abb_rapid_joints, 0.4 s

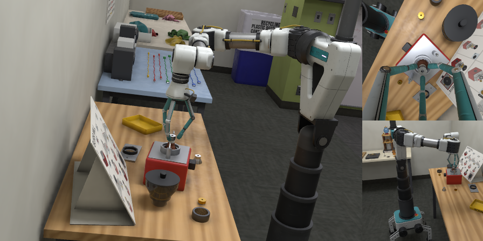R joints 81 36 -89 114 81 -89 84, 521 -75 173, 0 0 -100, 100 -9 0, 34, tips 0 -23 199, 20 12 200, -20 12 199. Torso joints 404. Base. Camera 923 1397 772, -26 -91 -33, -96 23 14
MoveAbsJ [80.8,35.5,-88.7,114.1,80.7,-89.4,84.0], vmax, fine, tool0;
g_MoveTo 34.0;
Set_thumb [0.0,-23.3,199.3];
Set_index [20.1,11.7,200.0];
Set_middle [-20.4,12.0,199.1];
Set_torso [404.2];
Set_base [0.0,0.0,0.0];

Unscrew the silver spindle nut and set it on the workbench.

MoveAbsJ [78.0,35.5,-85.8,114.5,78.8,-91.6,146.5], vmax, fine, tool0;
g_MoveTo 34.1;
Set_thumb [0.0,-23.5,199.3];
Set_index [20.2,11.7,200.0];
Set_middle [-20.5,12.1,199.1];
Set_base [0.0,-0.1,0.0];
